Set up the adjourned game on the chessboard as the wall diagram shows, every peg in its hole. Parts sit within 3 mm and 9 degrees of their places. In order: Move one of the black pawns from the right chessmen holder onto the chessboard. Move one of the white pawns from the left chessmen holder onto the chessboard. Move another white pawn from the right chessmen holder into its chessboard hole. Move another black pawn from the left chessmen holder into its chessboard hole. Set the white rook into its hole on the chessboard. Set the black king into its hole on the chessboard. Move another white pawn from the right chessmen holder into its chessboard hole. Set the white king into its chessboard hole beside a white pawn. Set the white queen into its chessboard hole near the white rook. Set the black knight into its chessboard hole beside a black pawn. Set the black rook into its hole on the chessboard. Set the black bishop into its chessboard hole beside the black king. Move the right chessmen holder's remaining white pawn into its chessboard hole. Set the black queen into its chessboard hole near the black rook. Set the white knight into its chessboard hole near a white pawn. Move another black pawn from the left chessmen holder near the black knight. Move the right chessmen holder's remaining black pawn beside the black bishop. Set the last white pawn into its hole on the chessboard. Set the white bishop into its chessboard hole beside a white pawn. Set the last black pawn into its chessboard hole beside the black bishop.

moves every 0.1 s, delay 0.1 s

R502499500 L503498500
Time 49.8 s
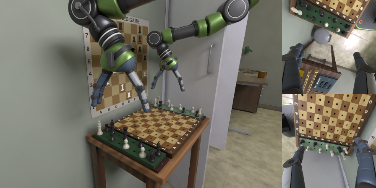C516 R529544435500600500406500535126t500425646i512574647m488574647e594459430 L482533344500600500594500465126t500575645i512426647m488426647e544444334

B501504497
B502514489
B504527478
B507540468
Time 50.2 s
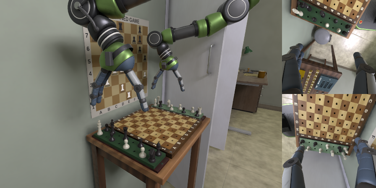C516 R529544435500600500407500536126t500425646i512574647m488574647e594459429 L480533346500600500593500464126t500575645i512426647m488426647e542443333

L501500494 B509550461
B511556456
B511558454
B511557455
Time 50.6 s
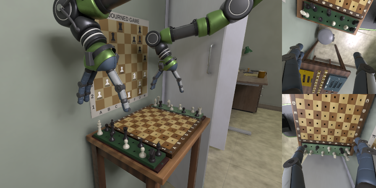C516 R527544431500600500411500545126t500425646i512574647m488574647e591459419 L470533347500600500589500455126t500575645i512426647m488426647e530443329

B510551459
B508542466
B506530475
B503517486
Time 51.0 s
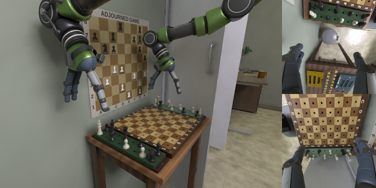C516 R524544427500600500417500556126t500425646i512574647m488574647e586459408 L456534351501600500583499444126t500575645i512426647m488426647e516444326

hold
hold
hold
hold
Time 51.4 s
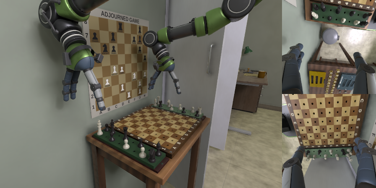C516 R524544428500600500418500557126t500425646i512574647m488574647e586459406 L456533352500600500582500443126t500575645i512426647m488426647e513444326

hold
hold
hold
hold
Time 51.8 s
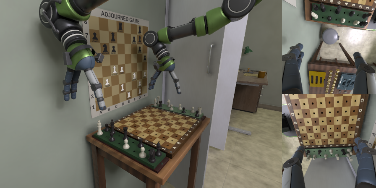C516 R524544427500600500418500557126t500425646i512574647m488574647e585459406 L456533352500600500582500443126t500575645i512426647m488426647e513444326

hold
hold
R502499500500496500500t500508500i500492500m500492500 L504499499500498500500t500491500i500509500m500509500
R500500500500493500500t500512500i500488500m500488500 L504502498501495501500t500488500i500512500m500512500
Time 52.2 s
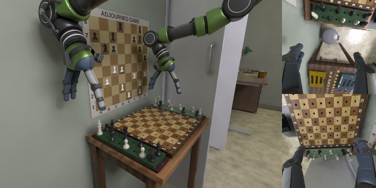C516 R524544427500600500418500557126t500425646i512573647m488573647e585459406 L455533352500600500582500443126t500575645i512426647m488426647e513444326

R499500500500487500500t500511500i500489500m500489500 L503505497502492501500t500489500i500511500m500511500
R498501500500483500500t500510499i500490499m500490499 L505507496502489501500t500489499i500511499m500511499
R499501500500479500500t500511500i500489500m500489500 L505507497503487501500t500489500i500511500m500511500
R500501500500477500500t500511500i500489500m500489500 L506508498503485501500t500489500i500511500m500511500
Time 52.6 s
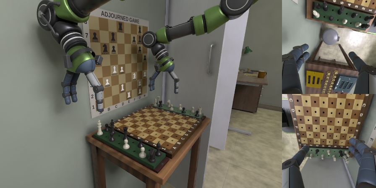C516 R523544428500600500411500546102t500440646i512558647m488558647e583457406 L456535351499600501586501450101t500560646i512442647m488442647e513445325

R501500500500475501500t500512500i500488500m500488500 L507508499504485501500t500488500i500512500m500512500
R501499500500474501500t500511500i500489500m500489500 L507507500504484501500t500488500i500512500m500512500
R502498501500473501500t500511500i500489500m500489500 L508507500504484501500t500489500i500512500m500512500
R503497501500474500500t500511500i500488500m500488500 L509506500504484501500t500488500i500512500m500512500
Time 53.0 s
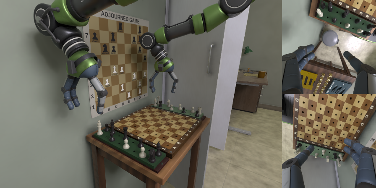C516 R523545428500600500402500521074t500454646i512545647m488545647e581456405 L457538351498600505593504464073t500546646i512456647m488456647e515449322

R504497501500474500500t500511500i500488500m500488500 L509505500504484501500t500488500i500512500m500512500
R505496501500474500500t500512500i500488500m500488500 L510504501504484501500t500488500i500512500m500512500
R507496501500474501500t500512500i500488500m500488500 L510503502504484501500t500488500i500512500m500512500
R508495501500474501500t500513500i500488500m500488500 L511502502504484500500t500488500i500512500m500512500
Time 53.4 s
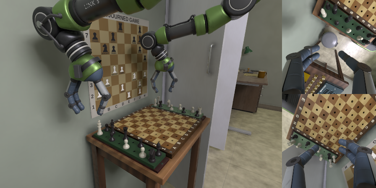C516 R523544428500600499400500494047t500467646i512531647m488531647e583458402 L459540352496600508598506481045t500532646i512469647m488469647e519455318

R509494501499474501500t500513500i500487500m500487500 L511500502504484500500t500488500i500512500m500512500
R510493501499473501500t500504499i500497499m500497499 L512499502504483500500t500494498i500505499m500505499
R510493501499473501500t500511496i500491497m500491497 L513498502504483501500t500497500i500503500m500503500
R512492501499474501500t500503499i500497499m500497499 L514498503504484501500t500495499i500504499m500504499
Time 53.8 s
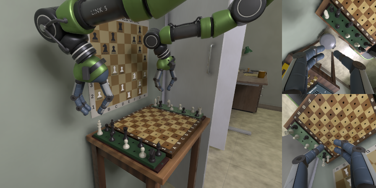C516 R525543429499600498406498466024t500479645i512520646m488520646e589464399 L462541353494599511600506499022t500520645i512481646m488481646e525461315

R513491501499474500500t500511497i500491498m500491498 L514496503504484501500t500487496i500510497m500510497
R514490501499474500500t500515494i500488496m500488496 L515495503504484500500t500498499i500502499m500502499
R515490501499474501500t500499501i500501501m500501501 L515494503504484500500t500493497i500507498m500507498
R516489501499474501500t500503500i500497500m500497500 L516493503504484500500t500506503i500497502m500497502
